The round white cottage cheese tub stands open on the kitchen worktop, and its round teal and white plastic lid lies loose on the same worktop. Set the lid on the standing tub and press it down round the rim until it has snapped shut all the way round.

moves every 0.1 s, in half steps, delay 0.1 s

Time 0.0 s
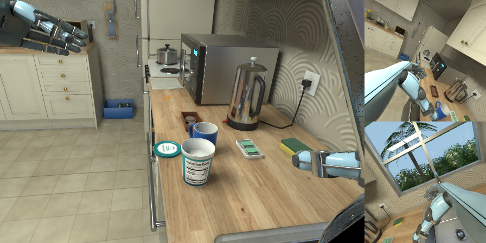C527 R544528292499545589600501500108t516523626i525655627m507655627r489656622l472656603e532533186 L445517376590541514521487403108t516477626i525345627m506345627r489344622l472344603e351535346

hold
L505510507503502504500
L516528518507508509500
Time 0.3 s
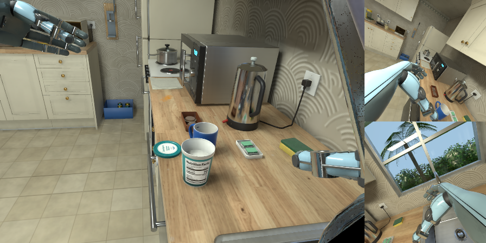C527 R544528292499545589600501500108t516523626i525655627m507655627r489656622l472656603e532533186 L446518377590542514520488403108t516477626i525345627m506345627r489344622l472344603e351535346

L529548530512512514500
L536560539518516518500
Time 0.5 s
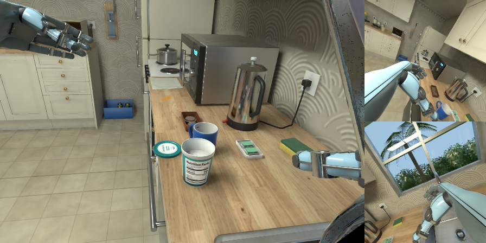C527 R544528292499545589600501500108t516523626i525655627m507655627r489656622l472656603e532533186 L448521379588545512517491402108t516477626i525345627m506345627r489344622l472344603e351536346

L541566541519518523500
L543570546519518523500
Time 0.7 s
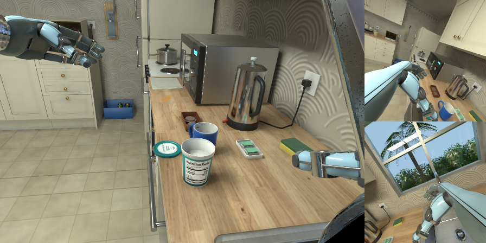C527 R544528292499545589600501500108t516523626i525655627m507655627r489656622l472656603e532533186 L452529383585551509511499401108t516477626i525345627m506345627r489344622l472344603e351539347

L545572546519518523500
L543572546519518523500
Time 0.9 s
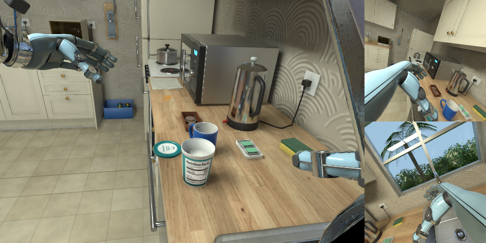C527 R544528292499545589600501500108t516523626i525655627m507655627r489656622l472656603e532533186 L457537388581558507504507400108t516477626i525345627m506345627r489344622l472344603e352543348

L543572544520518521500
L545572544520518521500e519534512
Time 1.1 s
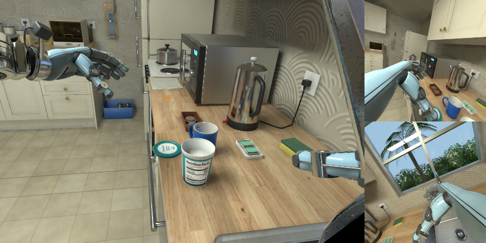C527 R544528292500545589600501500108t516523626i525655627m507655627r489656622l472656603e532533186 L461545393576565506496515401108t516477626i525345627m506345627r489344622l472344603e353548350

L545572544521518523500
L543570544521518523500
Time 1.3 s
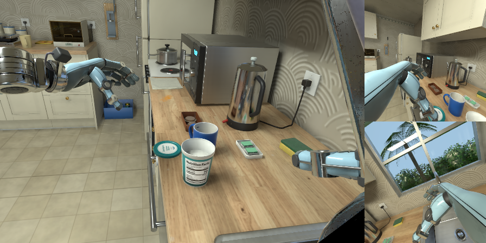C527 R544528292500545589600501500108t516523626i525655627m507655627r489656622l472656603e532532186 L467555399569572506485523404108t516477626i525345627m506345627r489344622l472344603e357553352

L543572544519518523500
L545572544519518523500
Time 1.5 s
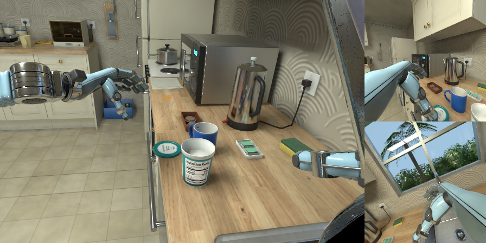C527 R544528292500545589600501500108t516523626i525655627m507655627r489656622l472656603e532533186 L470561403565576507478527406108t516477626i525345627m506345627r489344622l472344603e358555353

L547574542515516524500
L549576540507512527500
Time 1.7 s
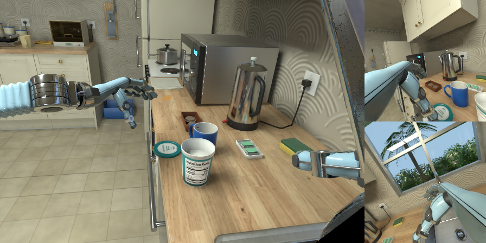C527 R544528292500545589600501500108t516523626i525655627m507655627r489656622l472656603e532533186 L475570408558581507469531410108t516477626i525345627m506345627r489344622l472344603e362559354

L550572534498504530500
L547566528490498531500
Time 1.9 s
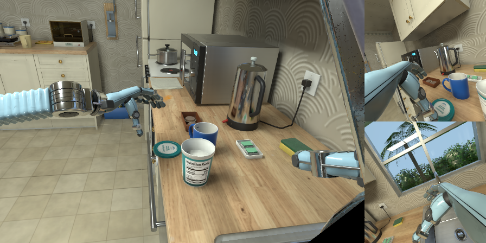C527 R544528292500545589600501500108t516523626i525655627m507655627r489656622l472656603e532532186 L480579412549587506462528412108t516477626i525345627m506345627r489344622l472344603e368561356

L542558521486496529500e575492515
L536550517487496525500
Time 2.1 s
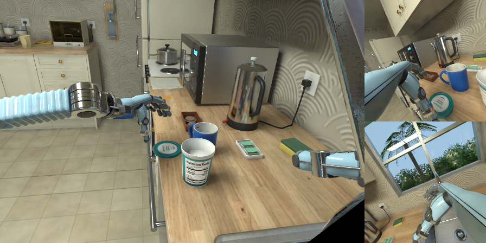C527 R544528292500545589600501500108t516523626i525655627m507655627r489656622l472656603e532532186 L485588415536593501460516410108t516477626i525345627m506345627r489344622l472344603e381561359

L529538514491496521500
L521526511494498515500
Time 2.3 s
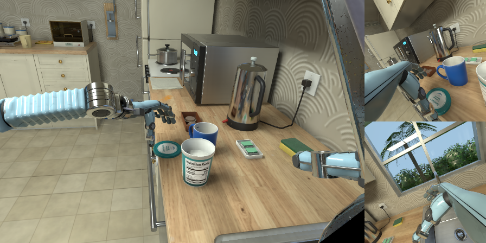C527 R544528292500545589600501500108t516523626i525655627m507655627r489656622l472656603e532533186 L488591416530595498460511409108t516477626i525345627m506345627r489344622l472344603e384561359

L511514505497498508500
L504506502498498504500
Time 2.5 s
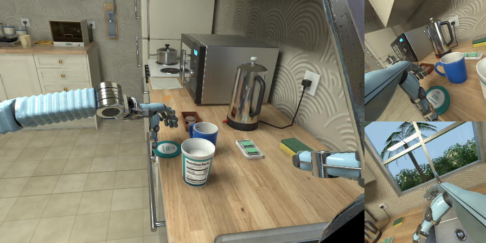C527 R544528292500545589600501500108t516523626i525655627m507655627r489656622l472656603e532533186 L490594417525597496460507409108t516477626i525345627m506345627r489344622l472344603e390561360

L502502500
hold
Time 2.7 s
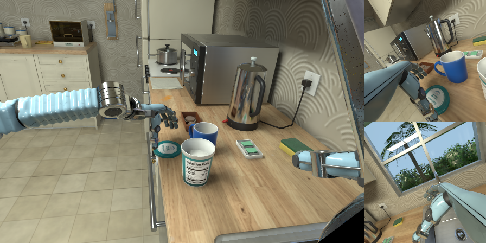C527 R544528292500545589600501500108t516523626i525655627m507655627r489656622l472656603e532533186 L490594417525597495460506408108t516477626i525345627m506345627r489344622l472344603e391561360

hold
hold
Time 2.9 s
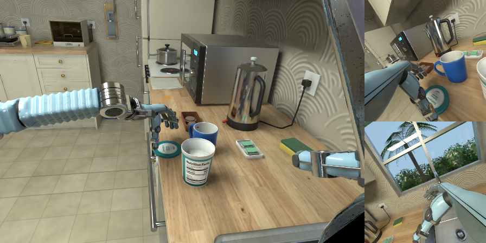C527 R544528292499545589600501500108t516523626i525655627m507655627r489656622l472656603e532533186 L490595417524597495460506408108t516477626i525345627m506345627r489344622l472344603e392561360

L502504498501500508500
L507508495502500516500
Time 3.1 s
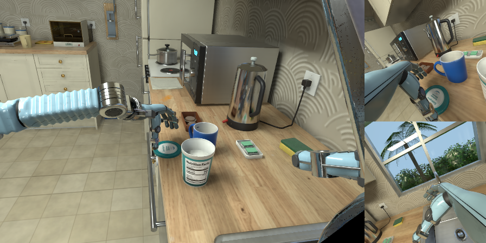C527 R543528292499545589600501500108t516523626i525655627m507655627r489656622l472656603e532533186 L490595417522597496460505408108t516477626i525345627m506345627r489344622l472344603e393561360

L511512493501500522500
L511516491503500525500
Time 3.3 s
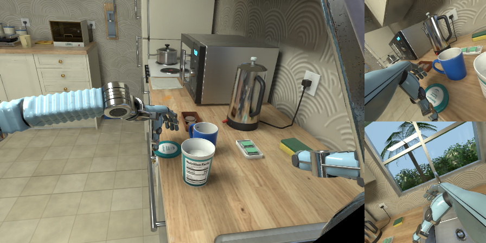C527 R544528292500545589600501500108t516523626i525655627m507655627r489656622l472656603e532533186 L491597417514599496460502408108t516477626i525345627m506345627r489344622l472344603e396560360

L509518491503500525500
L509518493501500522500
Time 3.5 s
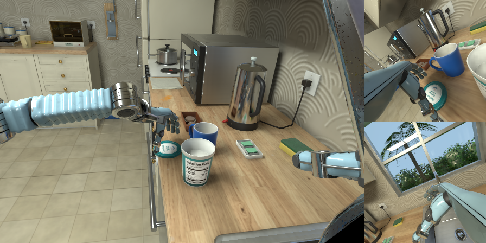C527 R544528292500545589600501500108t516523626i525655627m507655627r489656622l472656603e532533186 L491598416507600497460500408108t516477626i525345627m506345627r489344622l472344603e399559360

L506524497501500512500
L500530498
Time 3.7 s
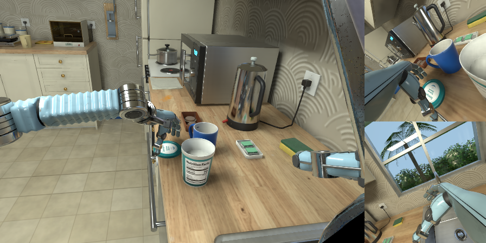C527 R544528292500545589600501500108t516523626i525655627m507655627r489656622l472656603e532533186 L492600415500600497460497408108t516477626i525345627m506345627r489344622l472344603e403559359

L498526500
L498516500500500500500
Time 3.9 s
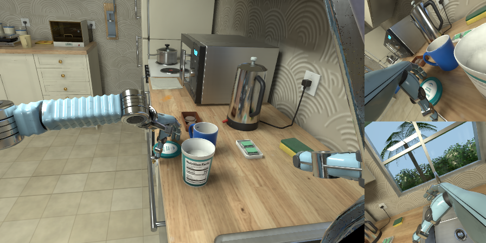C527 R544528292500545589600501500108t516523626i525655627m507655627r489656622l472656603e532533186 L492604415499600497460497408108t516477626i525345627m506345627r489344622l472344603e404560359

L500506500
hold
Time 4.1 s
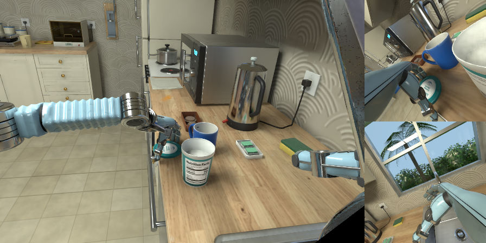C527 R544528292499545589600501500108t516523626i525655627m507655627r489656622l472656603e532533186 L492605415499600497460497408108t516477626i525345627m506345627r489344622l472344603e404561359

hold
hold
L500504500
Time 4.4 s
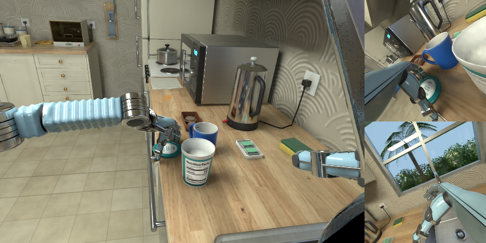C527 R544528292499545589600501500108t516523626i525655627m507655627r489656622l472656603e532533186 L492605415499600497460497408108t516477626i525345627m506345627r489344622l472344603e404561359

L498506500
hold
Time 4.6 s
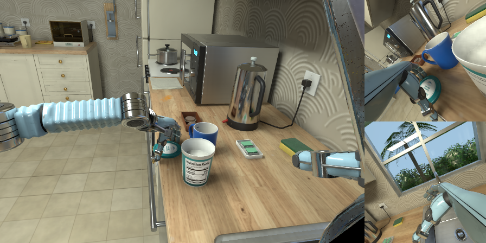C527 R544528292499545589600501500108t516523626i525655627m507655627r489656622l472656603e532533186 L492606415499600497460497408108t516477626i525345627m506345627r489344622l472344603e404561359

hold
Lt500497501
Lt501494502
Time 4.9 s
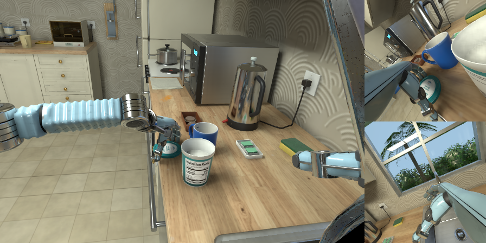C527 R544528292500545589600501500108t516523626i525655627m507655627r489656622l472656603e532533186 L492606415499600498460497408108t516477626i525345627m507345627r489344622l472344603e404561359

hold
L500504500t501489502
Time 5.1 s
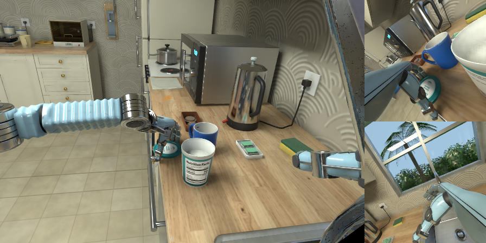C527 R544528292500545589600501500108t516523626i525655627m507655627r489656622l472656603e532533186 L492606415499600498460498408108t517473628i525345627m507345627r489344622l472344603e404561359

Lt501489502
Lt501489502
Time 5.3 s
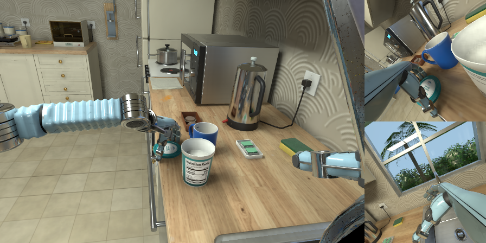C527 R544528292500545589600501500108t516523626i525655627m507655627r489656622l472656603e532533186 L492606415499600498460498408107t517468629i525345627m506345627r489344622l472344603e404562359

Lt501489501
Lt501488501
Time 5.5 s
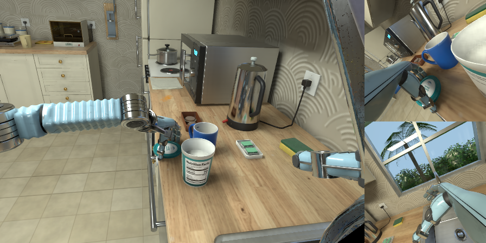C527 R544528292500545589600501500108t516523626i525655627m507655627r489656622l472656603e532533186 L492606415499600498460498408100t518461630i525345627m506345627r489344622l472344603e404562359

Lt502487500
Lt501489500
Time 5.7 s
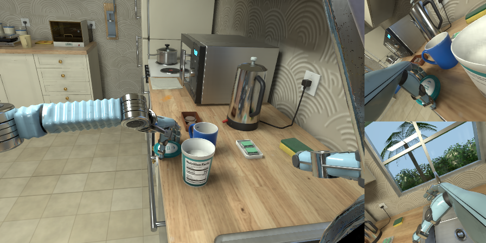C527 R544528292500545589600501500108t516523626i525655627m507655627r489656622l472656603e532533186 L492606415499600497460497408094t518455631i525345627m506344627r489344622l472344603e404561359

Lt501489500
Lt501490500
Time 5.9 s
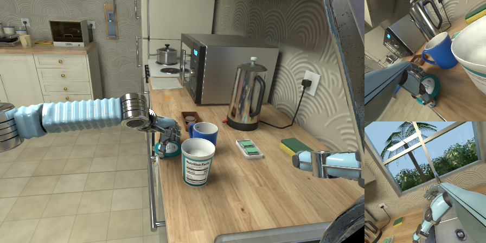C527 R544528292500545589600501500108t516523626i525655627m507655627r489656622l472656603e532533186 L492606415499600497460497408092t519451631i525343627m506343627r489344622l472344603e404561359

Li500502501m500503501
L498500500i500503501
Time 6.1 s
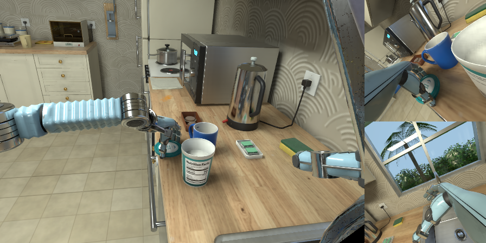C527 R544528292500545589600501500108t516523626i525655627m507655627r489656622l472656603e532533186 L492606415499600497460497408091t519450631i525342626m506342626r489344622l472344603e404561359

L498478500502500498500i500504502
L496450498505500493500e483474506
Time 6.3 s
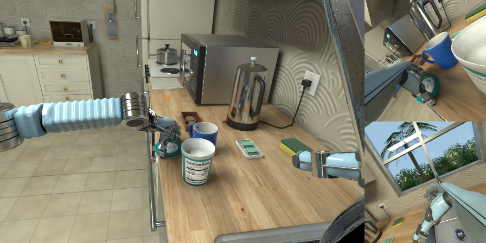C527 R544528292499545589600501500108t516523626i525655627m507655627r489656622l472656603e532533186 L492604415499600497460497408091t520449631i525342626m506341626r489344622l472344603e404561359

L493424493508500481500t500494500m500505501
L491414491513502473500
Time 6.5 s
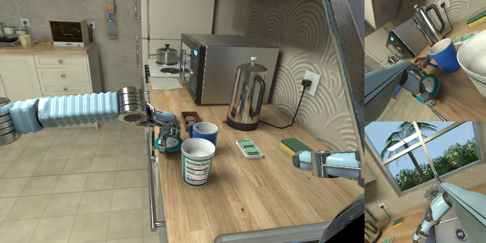C527 R544528292499545589600501500108t516523626i525655627m507655627r489656622l472656603e532533187 L492598415503600499460501408091t520449631i525342626m506341626r489344622l472344603e402559359

L489414491514504467500
L492420487514504467500
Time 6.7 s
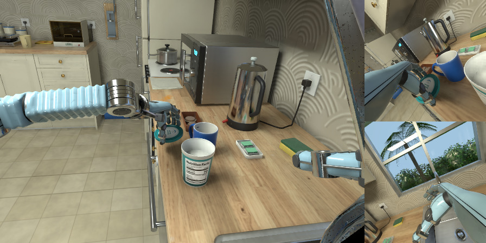C527 R544528292499545589600501500108t516523626i525655627m507655627r489656622l472656603e532533187 L491586414518598506460513410091t520449631i525342626m506341626r489344622l472344603e393557360

L497430479510508467500
L502442470506516467500
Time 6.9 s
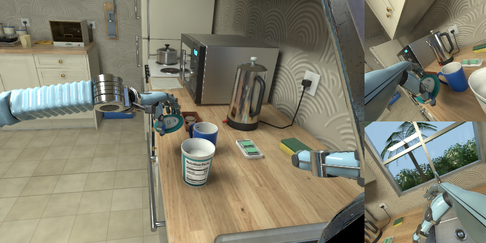C527 R544528292499545589600501500108t516523626i525655627m507655627r489656622l472656603e532533187 L491578412530595510459522411091t520449631i525342626m506341626r489344622l472344603e388557360

L506452465502520470500
L511460459497524473500
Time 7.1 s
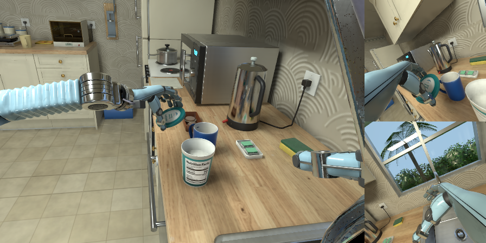C527 R544528292499545589600501500108t516523626i525655627m507655627r489656622l472656603e532533187 L492573408542591509456529415091t520449631i525342627m506341626r489344622l472344603e383558360

L517472448492526485500e474488497
L520482438490524499500
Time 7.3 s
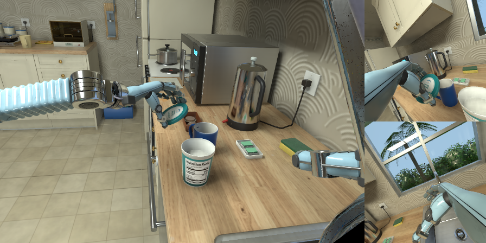C527 R544528292499545589600501500108t516523626i525655627m507655627r489656622l472656603e532533187 L494570404547588504451530418091t520449631i525342627m506341626r489344622l472344603e381558359

L519492442489520511500
L516504452488514519500
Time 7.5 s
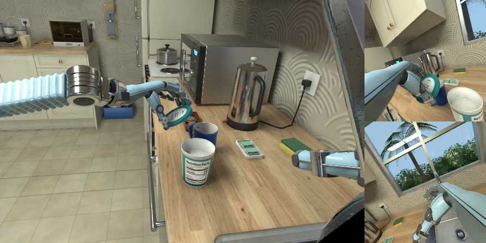C527 R544528292499545589600501500108t516523626i525655627m507655627r489656622l472656603e532533187 L496568397546589497444526421091t520449631i525342627m506341626r489344622l472344603e379555359

L513504463492510517500
L507504475494508513500
